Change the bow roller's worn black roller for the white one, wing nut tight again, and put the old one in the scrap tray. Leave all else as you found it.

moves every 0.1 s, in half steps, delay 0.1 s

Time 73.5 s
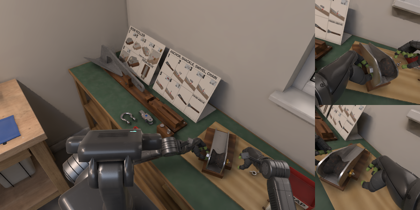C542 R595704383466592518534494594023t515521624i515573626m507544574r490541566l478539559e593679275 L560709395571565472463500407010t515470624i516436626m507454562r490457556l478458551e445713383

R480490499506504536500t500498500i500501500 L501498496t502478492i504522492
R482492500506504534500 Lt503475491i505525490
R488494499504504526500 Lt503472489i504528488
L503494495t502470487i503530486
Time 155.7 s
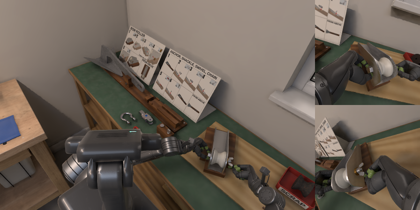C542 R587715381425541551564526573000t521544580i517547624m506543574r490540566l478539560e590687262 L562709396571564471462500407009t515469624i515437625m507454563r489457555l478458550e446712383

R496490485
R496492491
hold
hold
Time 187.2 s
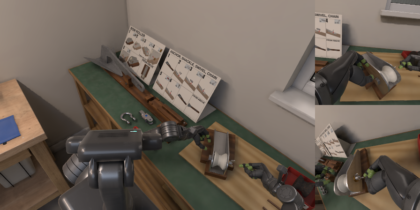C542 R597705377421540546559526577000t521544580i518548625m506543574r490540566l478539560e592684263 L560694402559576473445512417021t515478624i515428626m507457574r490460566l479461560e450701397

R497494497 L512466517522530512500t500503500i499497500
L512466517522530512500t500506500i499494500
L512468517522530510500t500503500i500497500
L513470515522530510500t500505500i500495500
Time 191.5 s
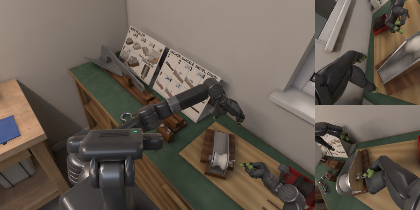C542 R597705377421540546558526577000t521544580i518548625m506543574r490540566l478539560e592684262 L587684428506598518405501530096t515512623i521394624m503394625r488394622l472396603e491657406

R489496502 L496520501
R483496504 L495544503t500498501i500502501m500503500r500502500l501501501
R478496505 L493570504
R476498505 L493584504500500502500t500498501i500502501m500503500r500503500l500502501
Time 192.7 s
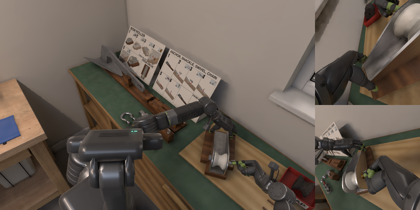C542 R589705380421540546558526577000t521544580i518548625m506543574r490540566l478539560e592684262 L586714429505598518405500530096t515509624i521397625m504397625r488397621l472398604e489671403

L499518498
L499506498
Li500501500
Lt500497500i500499500m500503500r500504500l500502501
Lt500495500m500505500r500506500l500504502
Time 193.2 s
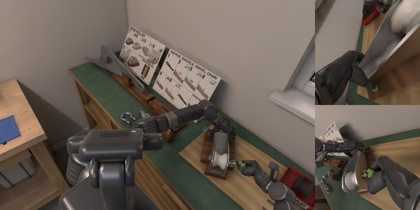C542 R589705380421540546558526577000t521544580i518548625m506543574r490540566l478539560e592684262 L586717429505598518405500530095t515508624i521398625m504398625r488398621l472399604e489672402

Lt500495500m500505500r500506500
Lt500495500m500505500r500506500
Lt500495500m500505500r500506500l500502501
Lt499495500m500505500r500506500
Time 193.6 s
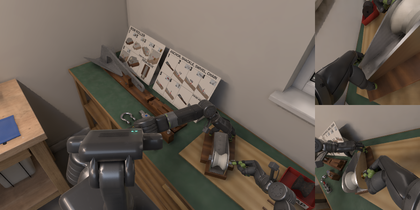C542 R589705380421540546558526577000t521544580i518548625m506543574r490540566l478539560e592684262 L586717429505598518405500530086t516501624i521396625m504405625r488406621l472403606e489672402

Lt499495500m500505500r500506500l500502501
Lt500495500m500505500r500506500l500503501
Lt500495500m500505500r500501500l500503501
L496498499500498500500t500495500m500505500l500503501
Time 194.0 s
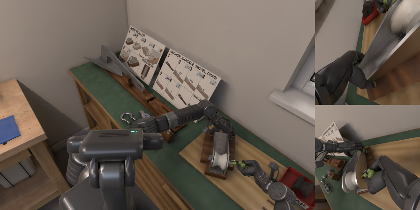C542 R589705380421540546558526577000t521544580i518548625m506543574r490540566l478539560e592684262 L586717429505598518405500530077t515495624i521396625m504410625r488411621l472406607e489672402

Lt500499500m500499500l500505502
L496498501t501489500i500508502m500503500l500501501
Lt502477498i499514503m500507499r500502500
Lt502468495i499519503m500511499r500504501
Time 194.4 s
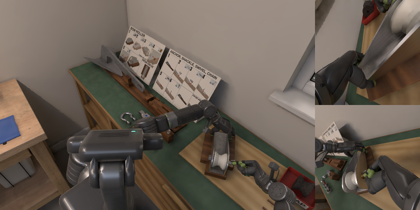C542 R589705380421540546558526577000t521544580i518548625m506543574r490540566l478539560e592684262 L586717429505598518404500529073t515493624i521400626m504409625r488409621l472409608e489672402

Li499512502m500512499r500506501
Lt502468495i500511501m500514499r500508500l500501500
Li500508501r500507500
hold
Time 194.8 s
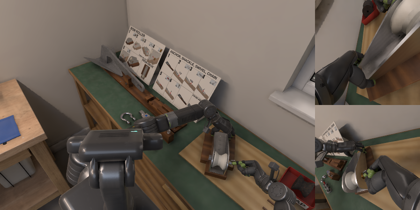C542 R589705380421540546558526577000t521544580i518548625m506543574r490540566l478539560e592684262 L586717429505598518404499530067t515491625i521408627m504410625r488410622l473412610e490672402

Lt502467494i500505500r500507500
hold
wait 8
R499498506 L499498498
R502498511 L497498497
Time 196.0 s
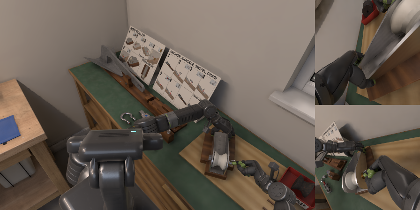C542 R589705380421540546558526577000t521544580i518548625m506543574r490540566l478539560e592684263 L586717429505598518405499530067t515491625i521408627m504410625r488410621l473413610e489672402

R503500515 Lt501468494i501505501
R504500515
R504498517i499504501
R502496517i499505502
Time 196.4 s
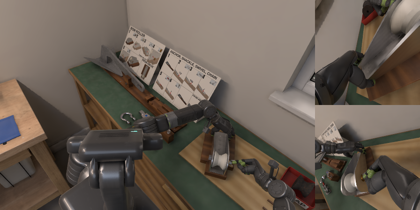C542 R590705383421540546558526577000t521544580i519540621m506543574r490540566l478539560e591685266 L586717429505598519404499529067t515491625i521408627m504410625r487410621l473413610e489672402

R501496515i498509503
Ri498512505
Ri498510504 L499498496
Ri498511504
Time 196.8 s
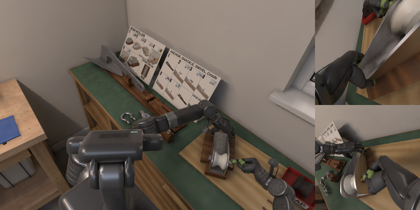C542 R590706384421540546558526577000t521543581i519539621m506543574r490540566l478539560e591685267 L586717429505598518404499529067t514491625i521408627m504410625r487410622l473413610e489672402

Ri498512504
R500496508i497514505
R501498513i497516505e503494513 L497498495
R504500519i497517505
R503502521i496519506 L497498495
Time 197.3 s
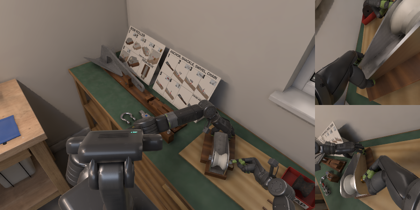C542 R590706384421540546558526577000t521542581i519538621m506543574r490540566l478539560e591684268 L586717429505598518404499529067t514491624i521408627m504409625r487409622l473413610e489672402

Ri496521507
R501500515i496523507
Ri495525508
Ri495528509
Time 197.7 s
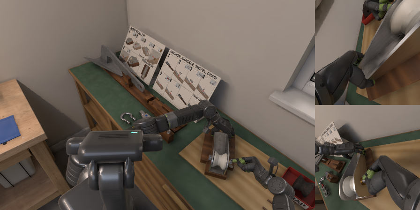C542 R591706386421540546558526577000t521543581i520534618m506543574r490540566l478539560e591684270 L586717429505598518404499529067t514491624i521408627m504409625r487409622l473413610e489672402

R500498510i494532510
R498498508i494534510
R496494499i493537511 L499498498t504469495i500505501
R495492488i493537511 L500498500
R502494484
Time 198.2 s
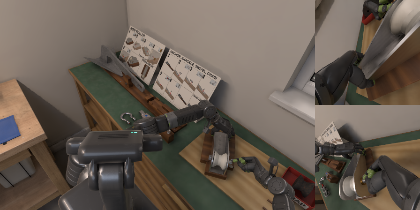C542 R590705384421540546558526577000t521544580i519540620m506543574r490540566l478539560e592684267 L586717429505598518404499529067t514491625i521407627m504409626r487409622l473412610e490672402

R514498483i494532507
R537500484i496524505
R551498486i496520504
R548494489i498511502
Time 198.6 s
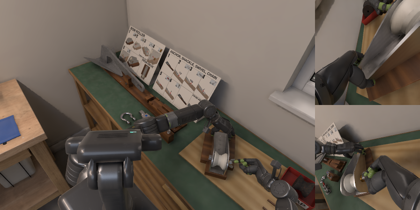C542 R595705381421540546558526577000t521544580i515564628m506543575r490540566l478539560e592684266 L586717429505598518404499529067t515491625i521407627m504410626r487410622l473412610e490672402

R536490488i502486498 L496498499500500498500
R521492491i503481497
Ri502487498
L498498500
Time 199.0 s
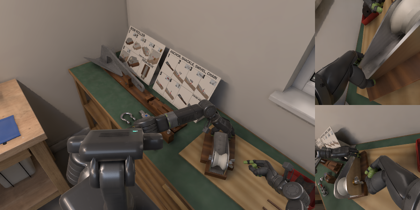C542 R602704379421540546558526577000t521544580i516554626m506543574r490540566l478539560e593683266 L586717429505598519405499530067t515491625i521407627m504410625r488410622l473412610e489672403

Ri501496499
hold
R494494499499500494500
R490484498500500484500
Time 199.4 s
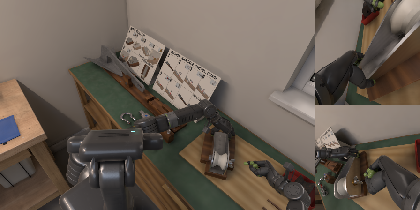C542 R602704379421541546558526577000t521544580i518549625m506543574r490540566l478539560e593682266 L586717429505598518405499530067t515491625i521407627m504410625r488410622l473412609e489672402

R485474494500498473500
R481470493500498467500
R479468493499498463500
R479466493499498461500 Lt501468494i500505500
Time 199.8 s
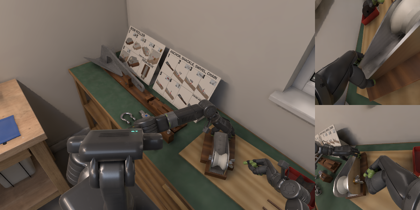C542 R599700378430555545562514577000t521544580i518548625m506543574r490540566l478539560e595678261 L586717429505598518405499530067t515491625i521407627m504410625r488410622l472411609e489672402

R477468492497498462500e516464485
R475468494497498462500
R472470497499498461500
R469474499499496463500
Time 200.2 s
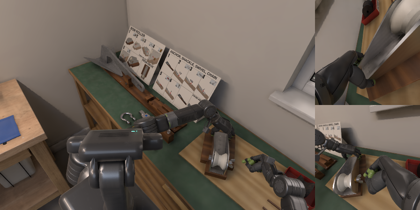C542 R595694377447573544562499578000t521544580i518548625m506543574r490540566l478539560e598672259 L586717429505598518405499530067t515491625i521408626m504410625r487410622l472411609e489672402

R467476500499496463500
R467476502497498462500
R464480504499498461500
R462482505499498461500
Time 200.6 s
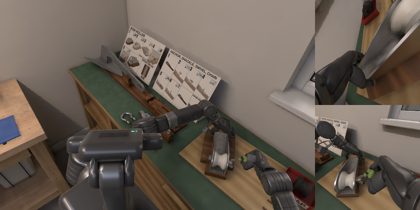C542 R590690377468585542558483579000t521544580i518548625m506543574r490540566l478539560e599670260 L586717429505598518405499530067t515491625i521408626m504410625r487410622l472411609e489672402

R459484508499498463500
R458482510499498463500
R459486508497498462500
R457486508497498460500
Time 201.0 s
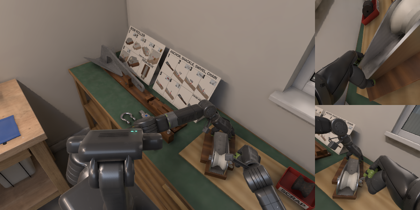C542 R583688379491591541551469580000t521544580i518548625m506543574r490540566l478539560e598670266 L586717429505598518405499530067t515491625i521408626m504410625r487410622l472411609e489672402

R454486509499498461500
R456486510499498463500
R459488508499498463500e493492546
R459488508499498463500
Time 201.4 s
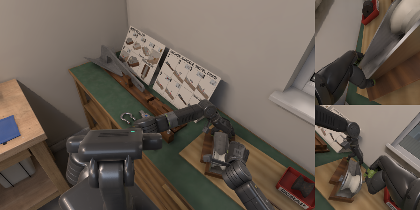C542 R576685381516591539540458581000t521544580i518548625m506543574r490540566l478539560e597670276 L586717429505598518405499530067t515491625i521408626m504410625r487410622l472411609e489672402

R459488508498498465500
R463492507498498467500
R474492504500498475500
R487496501
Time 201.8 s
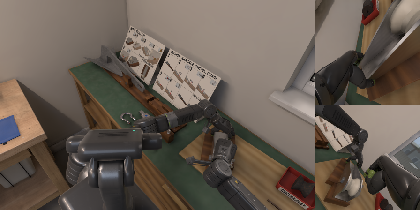C542 R569683383537584539527450582000t521544580i518548625m506543574r490540566l478539560e595669284 L586717429505598518405499530067t515491625i521408626m504410625r487410622l472411609e489672402

R496498499
hold
hold
Li500503501
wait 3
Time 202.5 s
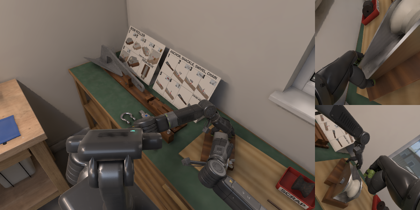C542 R568683383539583539525449582000t521544580i518548625m506543574r490540566l478539560e595669285 L586717429505598518405499530067t515491625i521407627m504410625r487410622l472411609e489672402

hold
Rt500501502i499503501
Rt499499516i499517504m499501511
Rt497482538i501532505m499511532
R499498498t495454541i502547500m499540547l501500500
Rt495449526i506541496m501559537
Ri504522497m501551518
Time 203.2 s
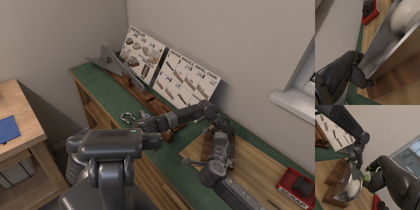C542 R568683383539583539525449582045t517516624i518588629m505566617r490540566l478539560e595669285 L586717429505598518405499530067t515491625i521407627m504410625r487410622l472411609e489672402

Rt499482497i504512497m501525503
Rm501509499
Lt500469495
hold
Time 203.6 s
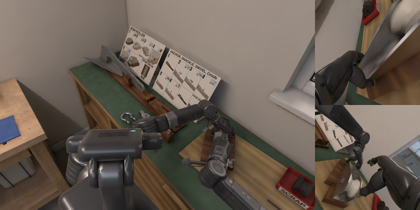C542 R568683383539583539525449582096t515489623i523605624m506605625r490540566l478539560e595669285 L586717429505598518405499530067t515491625i521407627m504410625r487410622l472411609e489672402

Rm500501500
hold
hold
hold
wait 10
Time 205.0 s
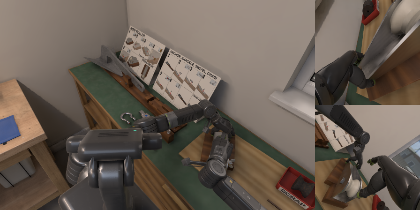C542 R568683383539583539525449582096t515488623i523606624m507606625r490540566l478539560e595669285 L586717429505598518405499530067t515491625i521407627m504410625r487410622l472411609e489672402

hold
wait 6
R502522500t500506501i500494501m500496500
R503548503498500500500t500509501i500490501m500492500
R507566506t500510501i501486501m500487500e492528492
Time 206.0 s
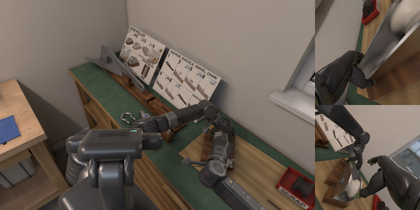C542 R569686383539584539526450583096t515491623i523602625m507604625r490540566l478539560e594671284 L586717429505598518405499530067t515491625i521407627m504410625r487410622l472411609e489672402

R506566510t500508501i501488500m500487500e492528492
R510562511t500507500i500495500m500495500e492526492
R510552511t500507500i500497500m500495500e491522494
R512544511t500507500i500497500r500500499
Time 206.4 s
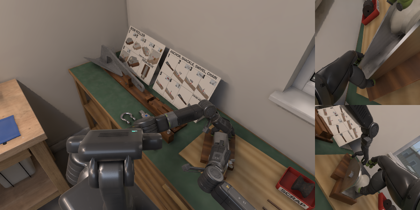C542 R570699385539584538525450583074t515502624i524590625m506592625r490540566l478539560e593677282 L586717429505598518405499530067t515491625i521407627m504410625r487410622l472411609e489672402

R513542514t500502500i500499500m500498500
R513540514m500499500
R511538513
R506522508
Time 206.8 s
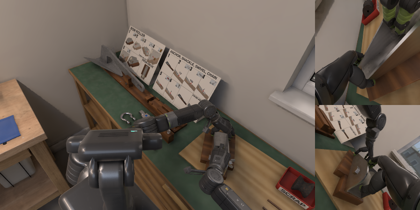C542 R573709388539584538525450583068t515506624i524588625m506589625r490540566l478539560e591680282 L586717429505598518405499530067t515491625i521407627m504410625r487410622l472411609e489672402

hold
Rr500500501
Rt500504500i500497500m500497500
Rt500506500i500495500m500495500
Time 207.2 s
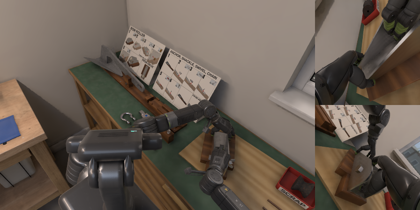C542 R574710389539584538525450583067t515506624i524588625m506588625r490540565l478539560e590681282 L586717429505598518405499530067t515491625i521407627m504410625r487410622l472411609e489672402

Ri500495500m500495500
Rt500505500i500495500m500495500
Rt499504500i500495500m500495500
Rt499504500i500495500m500495500
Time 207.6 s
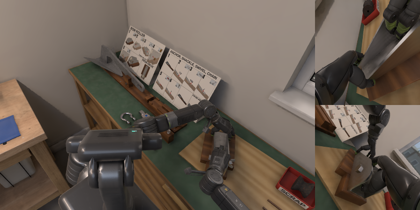C542 R574710389539584538525450583054t515513624i524581625m506582625r490540565l478539560e590681282 L586717429505598518405499530067t515491625i521407627m504410625r487410622l472411609e489672402

R500498498500500500500t500504500i500495500m500495500
Rt500504500i500501500m500495500
Rt500499500i500501500m500501500
Rt501510499i499494499m500495499r500500499l501501499
Rt502522496i499487498m499489497r500500497l501501497
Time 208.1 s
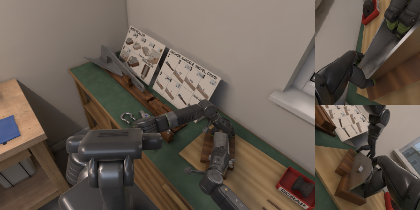C542 R574710389539584538525450583049t515515624i524580625m507579625r490540565l479539559e590681282 L586717429505598518405499530067t515491625i521407627m504410625r487410622l472411609e489672402

Rt502531492i499483497m499484495
Ri499485498m499485496r500500497l501500497
Rt502531492i499484498m499484496r500500497
Rl500500498
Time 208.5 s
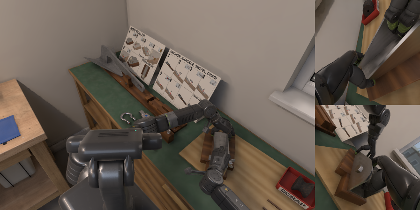C542 R574710389539584538525450583045t515517624i523577625m507577625r490540562l479539556e590681282 L586717429505598518405499530067t515491625i521407627m504410625r487410622l472411609e489672402

Rr500500497l500500498
Rt502532491i500485497m499485496l500500498
hold
Rr500501497l500501498
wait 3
Rr500501499l500501499
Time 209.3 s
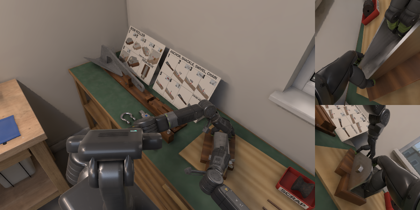C542 R574710389539584538525450583045t515517624i523576625m507576625r490542557l478541552e590681282 L586717429505598518405499530067t515491625i521407627m504410625r487410622l472411609e489672402

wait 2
Rt501532491r500501499 L498496500
R500494498 L498494500
R500490498 L498490500
R500486498 L498484500
R499480498 L499478498
